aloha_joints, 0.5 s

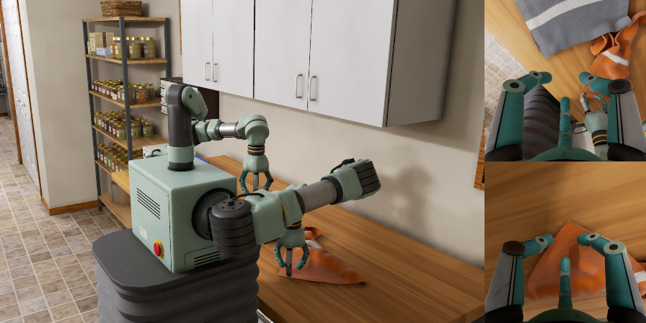R joints 100 6 -118 108 -112 70 -143, 411 27 33, 5 5 -100, 71 70 7, 44, tips 0 -30 147, 26 15 147, -26 15 146. L joints 100 52 -85 118 -121 122 20, 426 249 210, 0 0 -100, 100 -8 0, 49, tips 0 33 147, 28 -16 146, -28 -16 147. Torso joints 480. Base. Camera -441 -989 765, 53 80 -28, 84 -55 1
[1.746, 0.911, -1.482, 2.056, -2.110, 2.130, 0.347, 0.35, 0.000, 0.033, 0.147, 0.028, -0.016, 0.146, -0.028, -0.016, 0.147, 1.742, 0.113, -2.062, 1.889, -1.949, 1.213, -2.491, 0.31, 0.000, -0.030, 0.147, 0.026, 0.015, 0.147, -0.026, 0.015, 0.146, 0.480, 0.000, 0.000, 0.000]

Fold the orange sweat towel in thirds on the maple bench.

[1.747, 0.911, -1.481, 2.056, -2.110, 2.130, 0.347, 0.35, 0.000, 0.033, 0.146, 0.028, -0.017, 0.146, -0.029, -0.016, 0.147, 1.710, 0.108, -2.082, 1.895, -1.998, 1.199, -2.427, 0.31, 0.000, -0.030, 0.147, 0.026, 0.015, 0.147, -0.026, 0.015, 0.147, 0.480, 0.000, 0.000, 0.000]
